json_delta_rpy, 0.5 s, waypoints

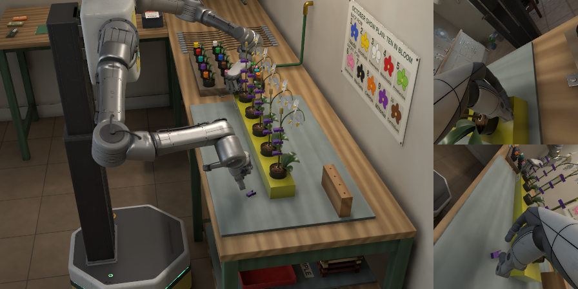R 427 -482 75, 26 -1 -97, 21 98 5, 13, tips 16 30 122, 18 71 123, 7 47 80, -11 44 72. L 527 148 64, 11 -17 -98, 87 50 1, 0, tips 19 -46 120, 20 -55 121, 7 -49 67, -11 -47 60. Base. Camera 133 -1901 1163, 12 83 -54, 99 -16 -2

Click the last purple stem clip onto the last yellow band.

{"right": {"position": {"x": 15.0, "y": 4.1, "z": -16.1}, "rotation": {"roll": -5.2, "pitch": -18.4, "yaw": 29.7}, "thumb": {"thumb_x": 0.3, "thumb_y": 0.2, "thumb_z": 0.2}, "index": {"index_x": 0.0, "index_y": -0.5, "index_z": 0.1}, "middle": {"middle_x": -0.2, "middle_y": 0.1, "middle_z": 0.5}, "ring": {"ring_x": 0.0, "ring_y": -0.2, "ring_z": 0.2}}, "left": {"position": {"x": -0.1, "y": 1.0, "z": -9.5}, "rotation": {"roll": -0.2, "pitch": 0.1, "yaw": 0.0}, "thumb": {"thumb_x": 3.0, "thumb_y": -27.0, "thumb_z": -13.0}, "index": {"index_x": 4.8, "index_y": 22.7, "index_z": -15.1}, "middle": {"middle_x": 0.0, "middle_y": 0.8, "middle_z": 0.6}, "ring": {"ring_x": 0.0, "ring_y": -0.1, "ring_z": 0.0}}, "base": {"forward": -0.1, "left": 0.0, "turn_left": 0.0}}
